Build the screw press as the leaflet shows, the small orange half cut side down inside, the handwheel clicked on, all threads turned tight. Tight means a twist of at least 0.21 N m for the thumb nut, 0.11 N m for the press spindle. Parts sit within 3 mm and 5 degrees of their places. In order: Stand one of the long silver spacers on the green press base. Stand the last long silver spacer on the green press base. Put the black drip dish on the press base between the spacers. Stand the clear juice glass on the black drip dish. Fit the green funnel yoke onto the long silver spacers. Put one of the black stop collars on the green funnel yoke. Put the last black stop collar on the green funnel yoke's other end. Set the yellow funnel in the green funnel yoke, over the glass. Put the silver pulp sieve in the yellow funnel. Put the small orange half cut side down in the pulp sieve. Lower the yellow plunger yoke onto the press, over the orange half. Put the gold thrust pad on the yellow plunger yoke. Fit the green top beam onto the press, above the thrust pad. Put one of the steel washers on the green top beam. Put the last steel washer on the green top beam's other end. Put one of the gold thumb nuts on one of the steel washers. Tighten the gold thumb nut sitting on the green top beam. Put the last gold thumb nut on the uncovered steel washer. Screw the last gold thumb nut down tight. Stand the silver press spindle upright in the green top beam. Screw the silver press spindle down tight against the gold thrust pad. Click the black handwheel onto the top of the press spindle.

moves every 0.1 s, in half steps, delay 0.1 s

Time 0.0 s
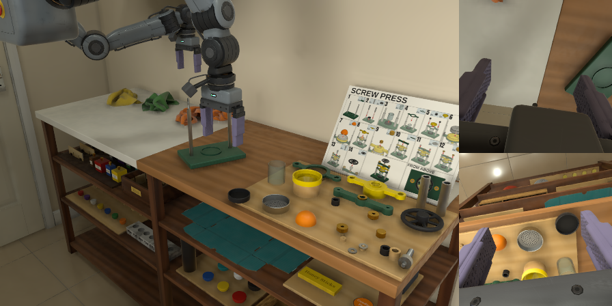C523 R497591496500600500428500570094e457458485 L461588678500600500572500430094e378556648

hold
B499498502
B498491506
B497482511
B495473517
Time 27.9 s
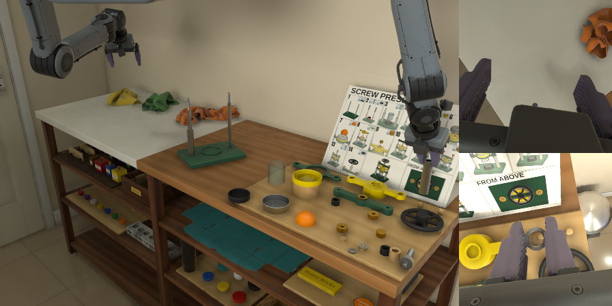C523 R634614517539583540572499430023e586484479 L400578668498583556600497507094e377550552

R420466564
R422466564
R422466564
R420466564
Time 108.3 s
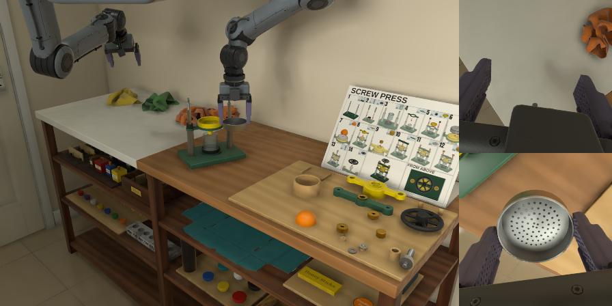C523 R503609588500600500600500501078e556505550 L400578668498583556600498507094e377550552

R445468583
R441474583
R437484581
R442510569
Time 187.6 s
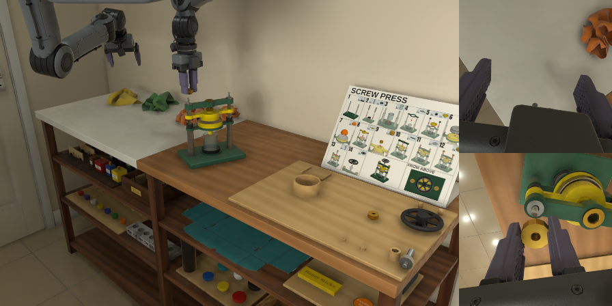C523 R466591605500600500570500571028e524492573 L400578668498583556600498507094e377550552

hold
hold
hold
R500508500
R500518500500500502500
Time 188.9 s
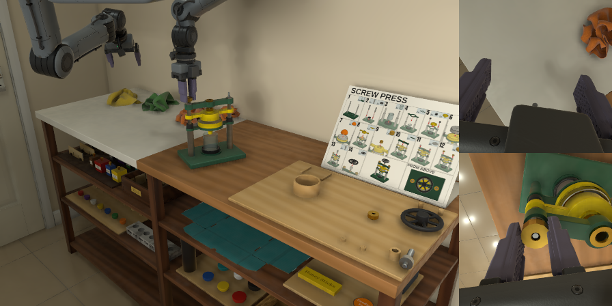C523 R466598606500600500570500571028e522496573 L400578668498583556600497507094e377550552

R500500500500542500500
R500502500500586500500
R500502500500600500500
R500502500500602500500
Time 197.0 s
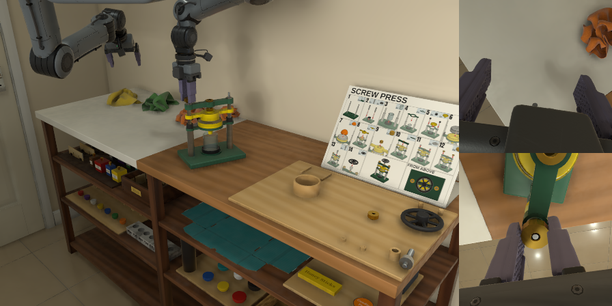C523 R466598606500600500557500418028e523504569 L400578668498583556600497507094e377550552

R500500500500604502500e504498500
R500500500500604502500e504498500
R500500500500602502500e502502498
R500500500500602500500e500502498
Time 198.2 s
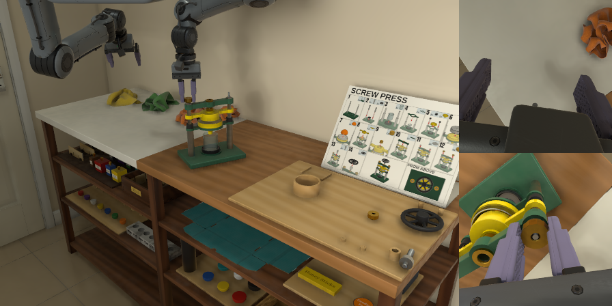C523 R466599606500600501400500505028e524506568 L400578668498583556600498507094e377550552

hold
hold
hold
R500500500500492500500
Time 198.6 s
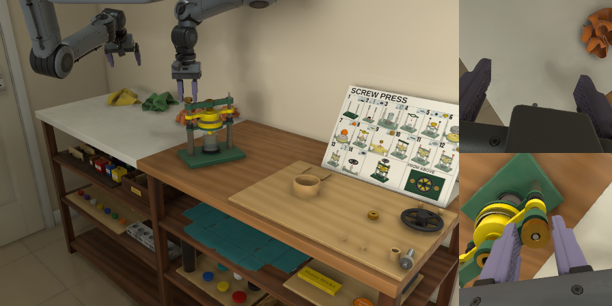C523 R466599606500600501400500506036e524506568 L400578668498583556600497507094e377550552

R500500500500454500500
R500500500500414500500
R500500502500396500500
R500500502500394500500e495468514
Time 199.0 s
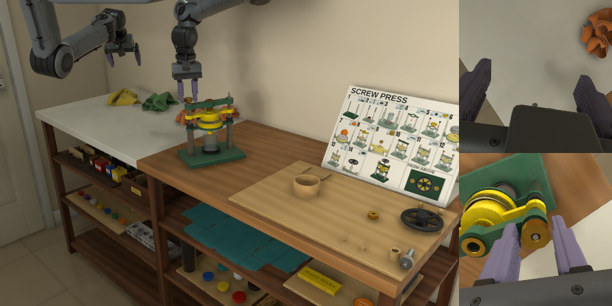C523 R466599606500600501412500453036e524503570 L400578668498583556600497507094e377550552

R500500500500392500500
R500500500500392500500
R500500498500392500500e491466516
R500498500500394500500
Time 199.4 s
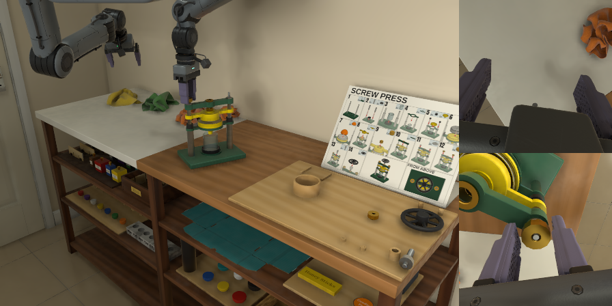C523 R466599606499600500474500403036e522495573 L400578668498583556600498507094e377550552

R500498500502394500500
R498500500502392500500
R500500500500392500500e479464515
R500500500500392498500
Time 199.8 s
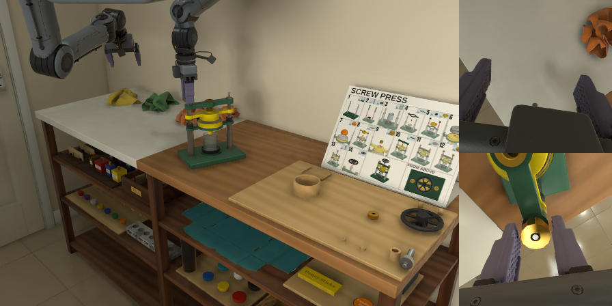C523 R465599606499600500553500415036e519488576 L400578668498583556600498507094e377550552

R500498500502392500500
R500500500500394500500
R500500500500394500500
R500500500500392500500e484474505
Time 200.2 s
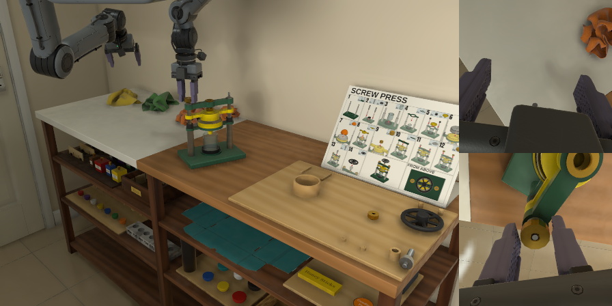C523 R465599606500600500598500481036e515481577 L400578668498583556600498507094e377550552

R500500500500392500500e494492502
R500500502500394500500e500504500
R500500500500394500500e500500500
R500498500502392500500e498496502
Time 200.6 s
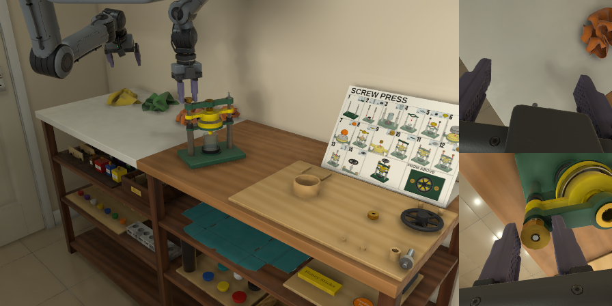C523 R466599606500600500581500558036e514480578 L400578668498583556600498507094e377550552

R500500500502392500500e502500500
R500500500500392500500e500500500
R500500500500392500500e502506500
R500500500500392500500e504502498
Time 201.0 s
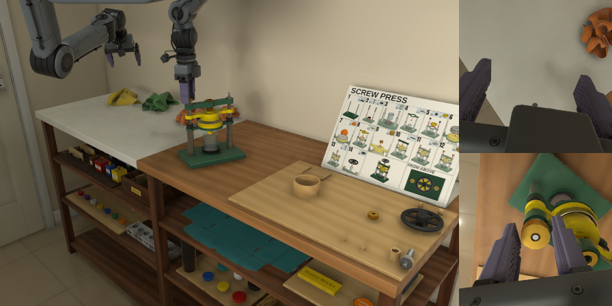C523 R465599606500600500512500599036e514480578 L400578668498583556600498507094e377550552

R502502500500392500500e500500500
R500500502500394500500
R500500500500394500500
R500498500502400500464
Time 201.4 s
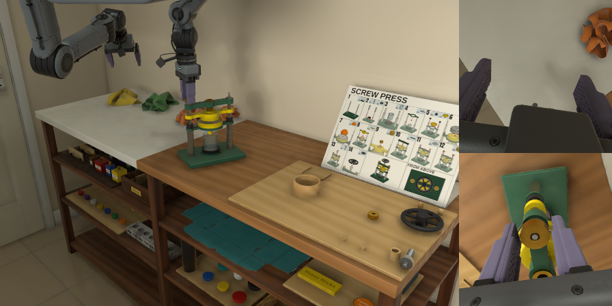C523 R466599606500600500436500577036e512477578 L400578668498583556600497507094e377550552

R500500498500436500500
R500500500500476500500
hold
hold
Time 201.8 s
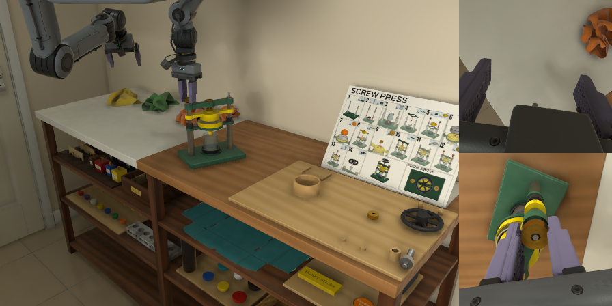C523 R466599606499600500416499555028e509474579 L400578668498583556600498507094e377550552

hold
hold
R500500500500546500500
R500500500500592500500
R500500500500606500500
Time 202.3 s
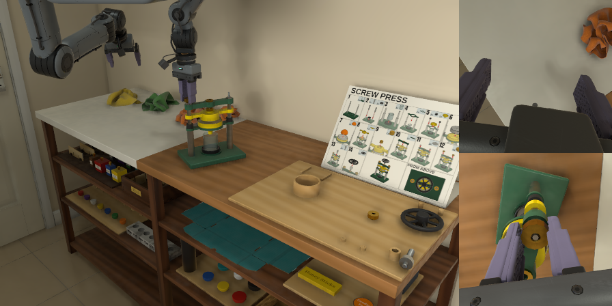C523 R466599606500600501440499580028e512477578 L400578668498583556600497507094e377550552

R500500500500606500500
R500500500500606500500
R500500500500608502500
R500500500500608502500
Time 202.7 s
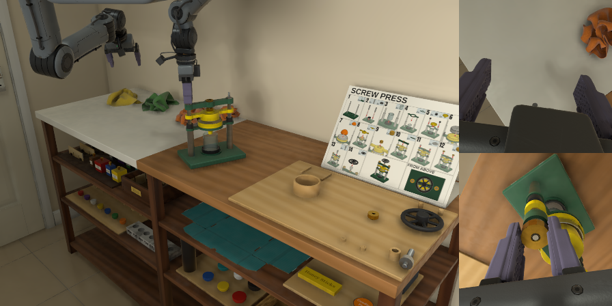C523 R466599606500600501517499599028e518485576 L400578668498583556600497507094e377550552

R500500500498608500500
R500500500498608502500
R500500500500606502500
R500500500500606500500
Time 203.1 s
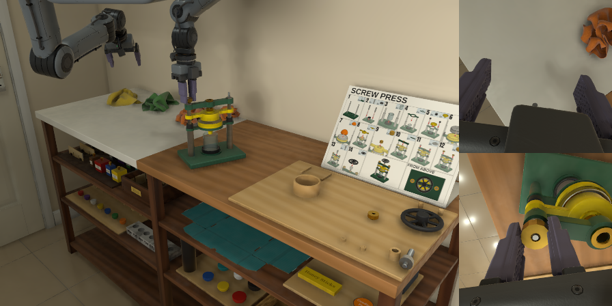C523 R466599606500600501583500555028e521493574 L400578668498583556600497507094e377550552

R500500500500608500500
R500500500500608502500
R500500500500606502500
R500500500500606502500
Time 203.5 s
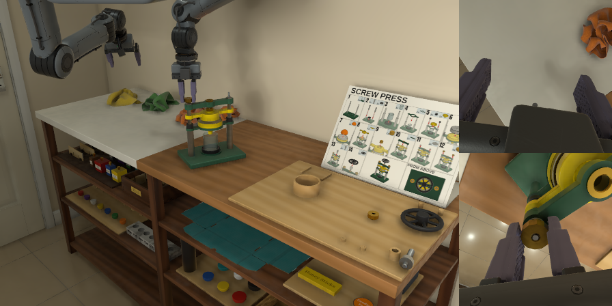C523 R466599606500600501597500477028e523500571 L400578668498583556600497507094e377550552

R500500500500608502500e505524488
R500500500500608502500
R500500500500606502500e502508496
R500500500500608502500e502496502
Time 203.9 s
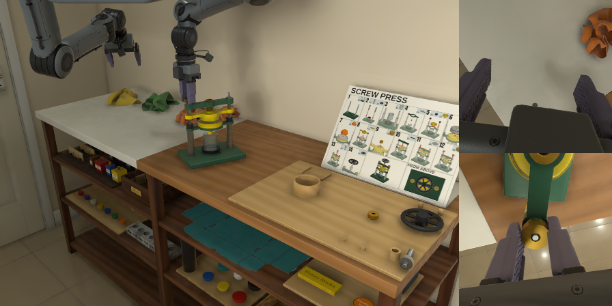C523 R466599606500600500550500413028e523504569 L400578668498583556600497507094e377550552

R500500500500608502500e502500500
R500500500500608502500e502500500
R500500500500608502500e502502498
R500500500500606500500e498502500
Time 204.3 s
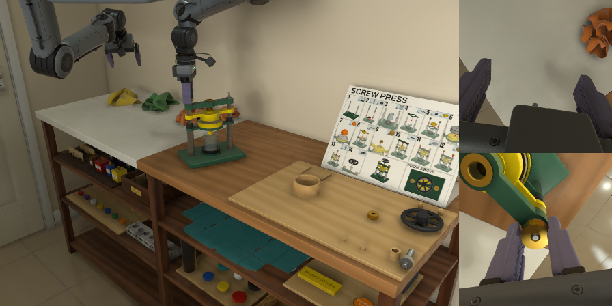C523 R466599606500600500470500405028e524504569 L400578668498583556600497507094e377550552

R500500500500606500500e502498500
R500500500500608502500e500502500
R500500500500608502500e500500500
R500500500500608502500
